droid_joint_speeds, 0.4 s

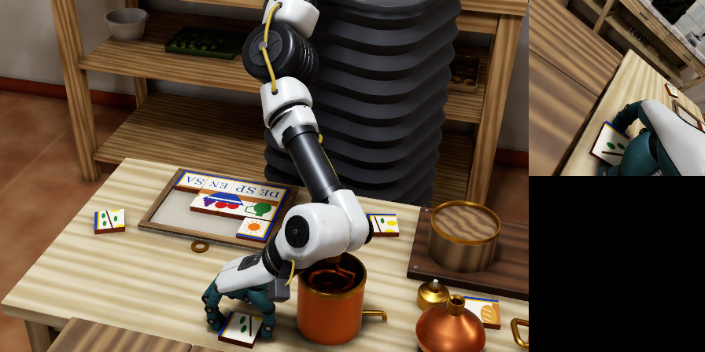R joints 5 41 49 20 -91 138, 174 -653 776, 0 0 -100, -94 -33 0, 63, tips 15 8 125, 23 85 126, 6 85 125, -10 40 66, -21 40 59. Torso joints 449. Base. Camera 690 -1256 1579, -51 66 -56, 79 61 0

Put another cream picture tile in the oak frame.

[-0.04, 0.01, 0.05, 0.03, -0.02, 0.02, 0.35, 0.000, 0.000, 0.000, 0.000, 0.000, 0.000, 0.000, 0.000, 0.000, 0.000, 0.000, 0.000, 0.000, 0.000, 0.000, 0.000, 0.000, 0.000, 0.000]
